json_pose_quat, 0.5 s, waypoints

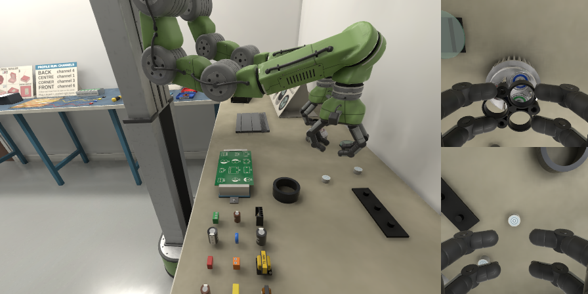R 510 -301 106, 0 0 -100, -83 55 0, 29, tips 18 -23 131, 18 22 131, -18 22 131, -18 -22 131. L 557 -51 69, 0 0 -100, -100 3 0, 34, tips 18 26 130, 18 -24 129, -18 -25 130, -18 25 130. Base. Camera 273 -784 413, -12 85 -51, 99 9 -8
{"right": {"position": [0.510, -0.301, 0.106], "rotation": [0.001, 0.473, -0.881, 0.002], "gripper": 0.029, "thumb": [0.018, -0.023, 0.131], "index": [0.018, 0.022, 0.131], "middle": [-0.018, 0.022, 0.131], "ring": [-0.018, -0.022, 0.131]}, "left": {"position": [0.557, -0.051, 0.069], "rotation": [0.000, 0.697, -0.717, -0.001], "gripper": 0.034, "thumb": [0.018, 0.026, 0.130], "index": [0.018, -0.024, 0.129], "middle": [-0.018, -0.025, 0.130], "ring": [-0.018, 0.025, 0.130]}, "base": [0.000, 0.000, 0.000]}

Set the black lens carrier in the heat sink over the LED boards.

{"right": {"gripper": 0.028, "thumb": [0.018, -0.022, 0.131], "ring": [-0.018, -0.023, 0.131]}, "left": {"position": [0.556, -0.053, 0.044], "rotation": [0.000, 0.699, -0.715, 0.000], "gripper": 0.019, "thumb": [0.018, 0.022, 0.129], "index": [0.018, -0.019, 0.128], "middle": [-0.018, -0.020, 0.128], "ring": [-0.018, 0.019, 0.128]}}
